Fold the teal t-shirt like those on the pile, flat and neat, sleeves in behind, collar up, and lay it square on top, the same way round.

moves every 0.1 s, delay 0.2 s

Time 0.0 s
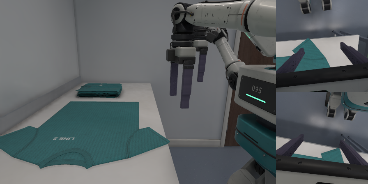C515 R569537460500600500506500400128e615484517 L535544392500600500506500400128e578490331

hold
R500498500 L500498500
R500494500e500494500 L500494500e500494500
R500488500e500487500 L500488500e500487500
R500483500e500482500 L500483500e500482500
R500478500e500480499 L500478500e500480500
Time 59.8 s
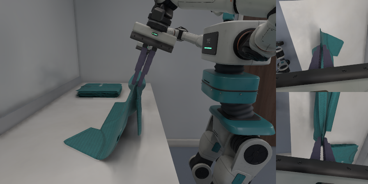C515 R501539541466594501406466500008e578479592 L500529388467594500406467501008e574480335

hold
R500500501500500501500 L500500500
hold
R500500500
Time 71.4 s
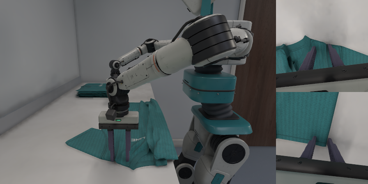C515 R465597541504600500400504500035e523500573 L486597386500600500400500501042e536497341

R500502500500500500495 L500501500500500500494
hold
hold
R500502500500501501497
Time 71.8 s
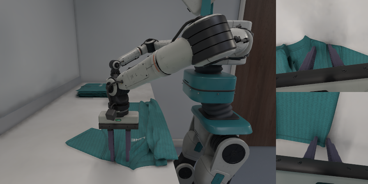C515 R465597541505600500400505500030e523500573 L486597386500600500400500501042e536497341

R500502500500501501490
hold
R500502501499500500509
hold
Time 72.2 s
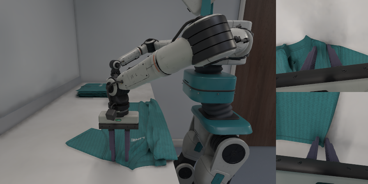C515 R466597541504600500400504501021e523500573 L486597386500600500400500501036e536497341

hold
hold
hold
hold
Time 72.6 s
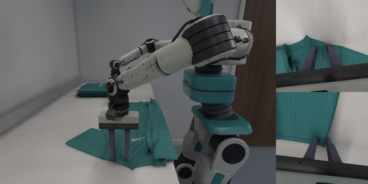C515 R465597541504600499400504501030e523500574 L486597386500600500400500501036e536497341

R500502500501500500495 L499502499500500500494
hold
L499502500500500500494
hold
R500502501
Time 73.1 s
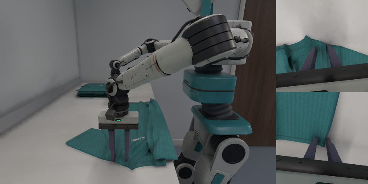C515 R466597541504600500400504501025e523500573 L486597386500600500400500501036e536497341

hold
hold
R500502500500500500495 L500502500500500500493
hold
hold
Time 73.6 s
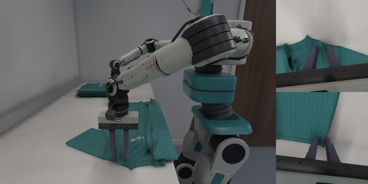C515 R466597541504600500400504501020e523500573 L486597386500600500400500501030e536497341

L500502499500500500504
hold
hold
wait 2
R500502501500500500495 L500502500499500500493
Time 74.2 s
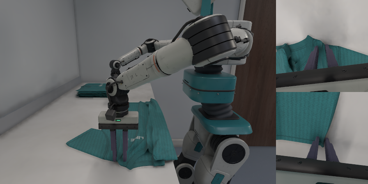C515 R466597541504600500400504501020e523500574 L486597386500600501400500501024e536497341

hold
R500502500500500500495
hold
R500502500500499500494 L499502500500500500494
hold
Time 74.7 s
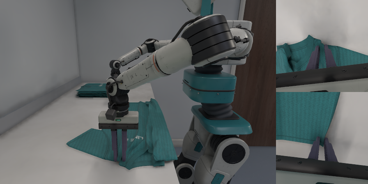C515 R466597541504600500400504501015e523500574 L486597386500600500400500501018e536497341

R500503501
R500503501500500500497 L499502499500500500496
R501503501500501500497
L500502500
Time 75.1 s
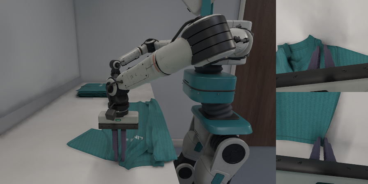C515 R466597541504600500400504500010e523500574 L486597386500600500400500501012e536497341

R500503501500500500500
hold
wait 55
R500498501 L499500500
R500494501500500501500e501493502 L499498500
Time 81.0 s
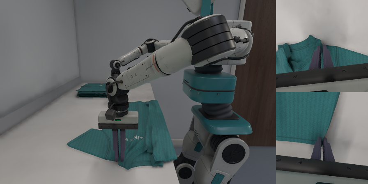C515 R466597541504600500400504501006e524500574 L486597386500600500400500501008e536497341

R500488500500500502495 L499495500500500501500
R501483500 L499491500
R501478500500500501500 L498489500
R501474500500500502500 L497487501500500501500
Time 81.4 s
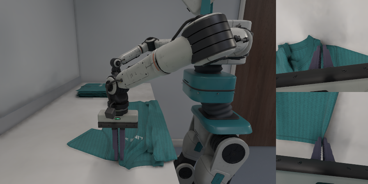C515 R466594541503600500400503501006e524497575 L485596386500600500400500501008e536496341

R501470500500500503500 L496484501500500502500
R501466501500500503500 L496481500500500502500
R500461501500500504500 L495477501500500503500
R500457501500500505500 L495473501500500503500
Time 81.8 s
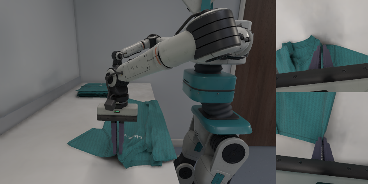C515 R467581541499600500400499501004e528492578 L484589386497600500400497501008e538494340

R501454501500500505500e514481508 L494470501500500504500e506488496
R500452501500500506500 L493467501500500505500e507488497
R500452501500500506500 L493465501500500506500e509489496
R500451502500500507500 L493463502500500507500
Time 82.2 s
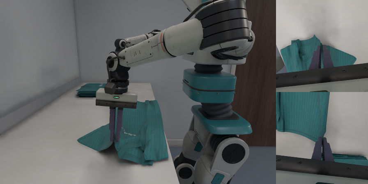C515 R467561541490600500400490500004e534485583 L481576387491600500400491501008e541490338

R500451502500500508500 L492461502500500508500
R500452502500500508500 L491460502500500509500
R500452502501500508500 L490460502499500509500
R500452502501500509500 L489459502499500509500
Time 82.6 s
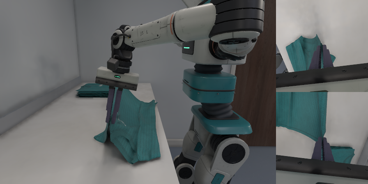C515 R467539542478598499402478501004e541478587 L478559388479598501402479501008e545486336

R500453503500500509500e513487503 L489459502500500510500e508489498
R500453503500500509500 L489459502500500510500e507489499
R498453503500500510500 L488458502500500510500e504490501
R496454503500500510500 L486458503500500510500e503490501
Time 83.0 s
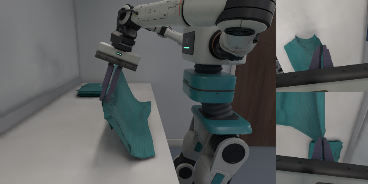C515 R467518543465594500406465500004e547473588 L473541389465594500406465501008e549482335

R493454503500500511500 L484458503500500510500
R490454503500500512500 L484457503500500511500
R488454503501501512500 L483457503500500511500
R486454504501501513500 L481456503500499512500
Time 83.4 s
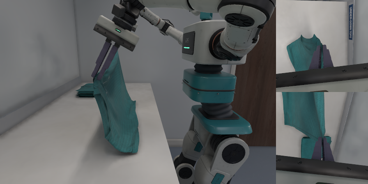C515 R465497544450587500413450500004e551469589 L467522390451587500413451501008e550477335

R484457504500500513500 L481457504500500512500e498488505
R483459504500500512500 L481459504500500511500e498487506
R484462503500500512500 L482462503500500510500
R485466503500500511500e502492496 L483466503500500510500
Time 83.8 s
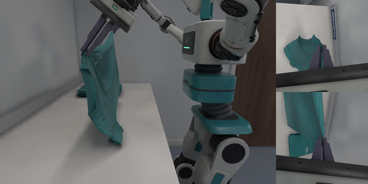C515 R458477546435576500424435501004e551465587 L459502391436577500423436500007e550473337

R486471503500500510500 L485470503500500509500
R488475503501500509500 L487474502500500508500
R490479502501500507500 L489478502500500507500
R492483501500500506500 L491482501500500506500
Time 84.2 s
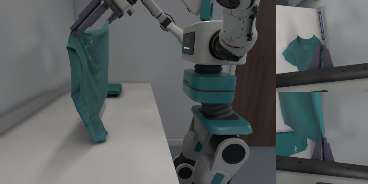C515 R452462547424565500435424500004e551462585 L451488393426568500432426500007e548469340

R494488501500500505500 L493487501500500504500
R496492501500500503500 L496491501500500503500
R498496501 L498495501
hold
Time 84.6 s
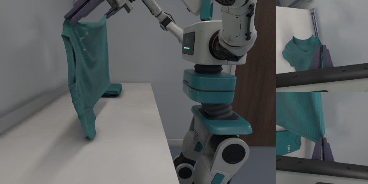C515 R448456548419559500441419500004e551461584 L448481394422562501438422500007e547468341

hold
R500500500
hold
hold
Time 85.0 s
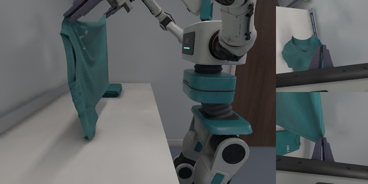C515 R448455548419559500441419500004e551461584 L447480394421561501439421500007e547467341

hold
hold
hold
hold
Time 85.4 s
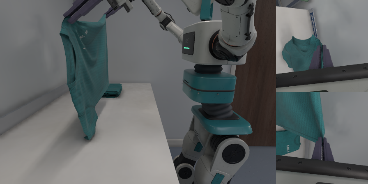C515 R448455548419559500441419500004e551460584 L447480394421561501439421500007e547467341

hold
hold
hold
hold
hold
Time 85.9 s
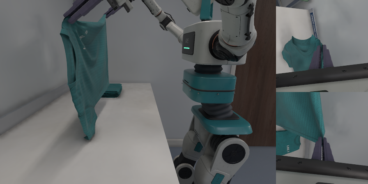C515 R448455548419559500441419500004e551460584 L447480394421561501439421500007e547467341

hold
R498497501500500501500 L498497500
R496495501 L496495500500500501500
R493493501500500502500 L493493501500500502500
R491490501500501503500 L490491501500500503500e497493505
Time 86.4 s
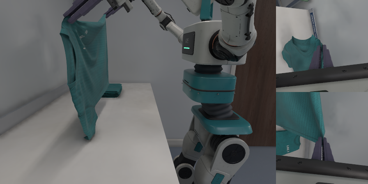C515 R448455548419559500441419500004e550460584 L447480394421561501439421500007e546467341

R488488502500501504500 L488488502500500503500
R485486502500500504500 L486485502500500504500
R482484503500500504500 L482484502500500504500
R479483503500500505500 L479484502500499504500
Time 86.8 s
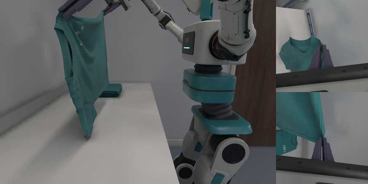C515 R444451549417556501444417500004e549459582 L444476394419559501441419500007e545465343

R476485503500500506500 L476485503500499505500
R473487504500500506500 L474486504500500506495
R471490504500500506500 L471490503500500506500
R469494503500500506500 L469494502500500505500
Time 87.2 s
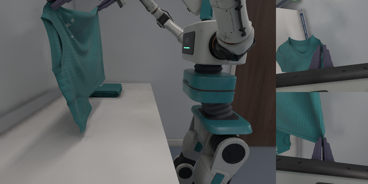C515 R434444550414550500450414500004e544457578 L434469395416554500446416500007e540463348

R467496503500500506500 L467497502499500505500e486499513
R466497503501501505500 L467498503500500506500e486499514
R467498503501501505500 L467498503500500505500
R468498502500500505500 L468498501500500505500
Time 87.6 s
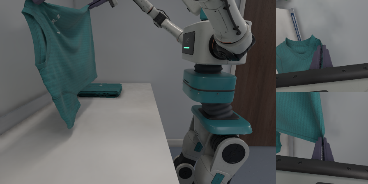C515 R422441551410545500455410500004e537457572 L422466397412548500452412500005e534462354

R470498503500500504500 L471499502500500504500
R473499503500501504500 L473499502500500504500
R477499502 L476499501500500504500
R479499501500500503500 L479499501
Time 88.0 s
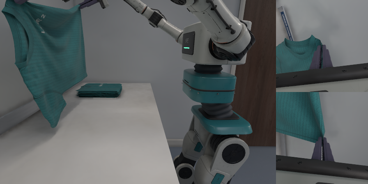C515 R406440553408539500461408500004e529457563 L406465398409542500458409500005e527464361

R482498501 L483499501500500502500
R486499502500500502500 L486499501
R490499500 L490499499500499502500
R493499500501501501500 L493499500
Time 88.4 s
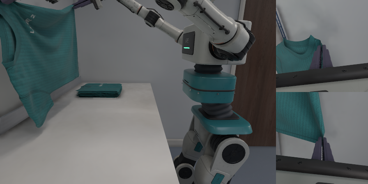C515 R396440553406535500465406500004e522458552 L396465399408539501461408500005e522465367

R496499500
hold
hold
hold
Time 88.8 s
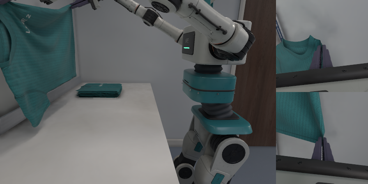C515 R393440553406534501466406500004e519457544 L392465399407537500463407500005e520466370

hold
hold
R501499501
R501498501
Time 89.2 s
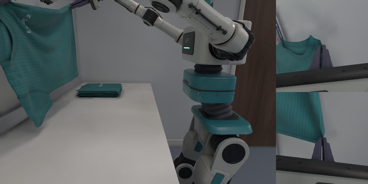C515 R393440553406534501466406500004e519457544 L392465399407537500463407500005e520466370

hold
hold
hold
hold
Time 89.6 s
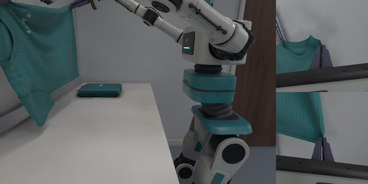C515 R393440553406534501466406500004e519457544 L393465399407537500463407500005e520466370

hold
hold
hold
hold
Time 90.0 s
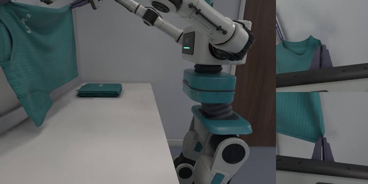C515 R393440553406534501466406500004e519457544 L393465399407537500463407500005e520466370

R500503500 L500503500
R501507500 L501507500
R502512501499500499500 L502512500500500499500e503501494
R503516501 L503515500e503501493
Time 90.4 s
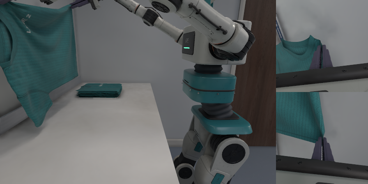C515 R393440553406534501466406500004e520458545 L393465399407537500463407500005e520466370

R505519500500500498500 L505518499500500498500
R507523500500499497500 L506523500
R509526500500499497500 L509526500500500497500
R512527500500500496500 L512528500500500496500
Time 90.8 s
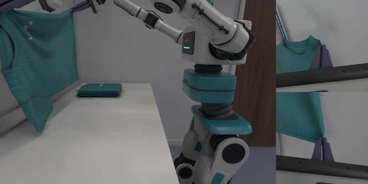C515 R395447553407536501464407500004e522461556 L394472399408539500461408500005e521467367

R516529500500500495500e512504522 L516529500500500495500
R520530500500500493500 L519530499500500494500
R524530500500500492500 L523530499500500493500
R526530500500500492500 L526530500500500492500e510502486
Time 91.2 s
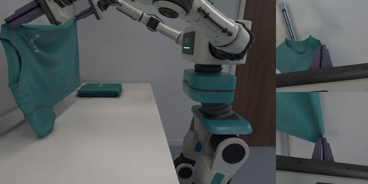C515 R399458553409540501460409500004e527465567 L398483399410543500457410500005e523471361

R529529500499499491500 L528530500500500491500e511501487
R531528500499499490500 L530529500500500491500e511502487
R533527500500500490500 L532528500500500491500
R534527500500500490500 L533527500500500491500
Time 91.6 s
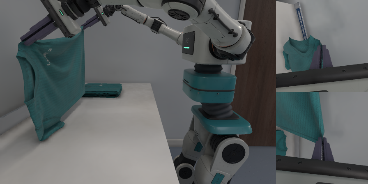C515 R411473553414552501448414500004e534467577 L410498399416554500446416500005e527472355

R535527500500500489500 L535527500500500490500
R536526500500500489500 L535527500500500490500
R537526500500500489500 L535527500500500490500
R537526500500500488500 L536527500500500490500e511500491
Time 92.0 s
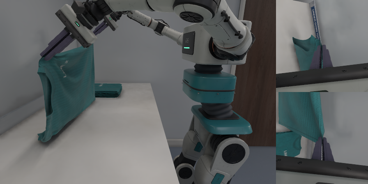C515 R424484553422562500438422501004e541470584 L423509399422563500437422500005e532474348

R536526500500500488500 L536526500500500490500e511501491
R536526500500500489500 L535525500500500490500e509504492
R536526500500500489500 L534526500500500490500
R535526499500500488500e511504507 L533527500500500490500
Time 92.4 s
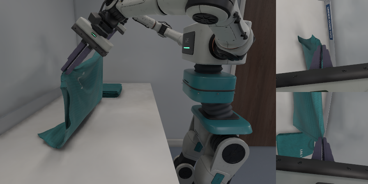C515 R443497553434575501425434501004e547473589 L441522399433574500426433501005e538476344

R533527499500500489500e510504506 L532528500500500491500
R532528500500500489500e510508507 L531528499500500491500
R532528500499499489500e509508506 L530528500500500491500
R531528500500500490500 L529527500500500491500
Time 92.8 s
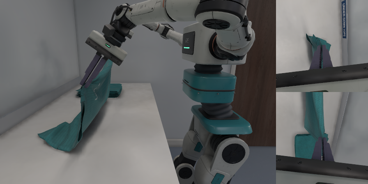C515 R458509553447585501415447501004e553476592 L456534398444583500417444500005e541479340

R531528500500500490500 L529527500500500492500
R531528500500500489500 L529528500500500492500
R531527500500500489500 L529528500500500492500
R531528500500500490500 L529527500500500492500
